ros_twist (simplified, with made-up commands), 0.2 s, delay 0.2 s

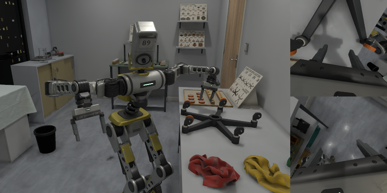R 317 -470 182, 37 0 -93, 0 -100 0, 110. L 174 493 111, -5 -24 -97, -56 -80 23, 68. Base. Camera 1140 -818 634, -75 58 -31, 61 79 0

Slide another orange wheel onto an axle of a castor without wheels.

right_twist: {linear: {x: 0.000, y: 0.000, z: 0.000}, angular: {x: 0.00, y: 0.00, z: 0.00}}
right_gripper: {position: 0.110}
left_twist: {linear: {x: -0.185, y: 0.204, z: -0.021}, angular: {x: 0.32, y: 0.43, z: 0.42}}
left_gripper: {position: 0.068}
cmd_vel: {linear: {x: 0.000, y: 0.000}, angular: {z: 0.00}}
